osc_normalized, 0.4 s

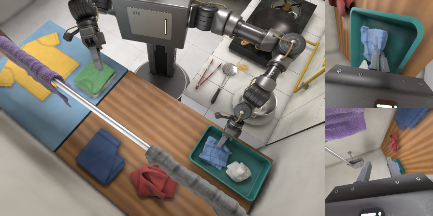R 498 -90 1162, 79 43 -43, -37 -21 -90, 45. L 597 444 822, 63 -23 -74, -69 27 -67, 3. Base. Camera 841 224 1751, -37 -9 -93, -22 98 -1

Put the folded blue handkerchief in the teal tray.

[0.000, 0.000, 0.000, 0.000, 0.000, 0.000, 0.19, 0.001, 0.001, -0.002, 0.000, 0.000, 0.000, 0.56, 0.000, 0.000, 0.000]
